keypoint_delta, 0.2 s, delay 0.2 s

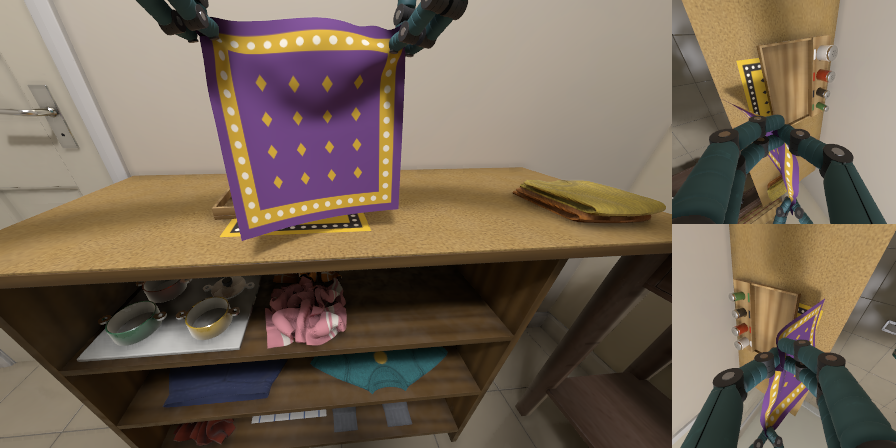R 79 -65 319, -28 86 43, 29 50 -81, 0, tips 0 -8 147, 12 2 147, -12 3 148. L -139 -73 296, 17 84 51, 4 -52 85, 0, tips 0 2 143, 12 -8 144, -12 -6 146. Base. Head 0 29. Camera 1043, 0 48 88, 100 0 0

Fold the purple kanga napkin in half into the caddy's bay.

R467532527497497504500502497t500512495i500492496m500491496 L468532525498500501498500500t500498499i500501500m500505498 B500500500 E500500
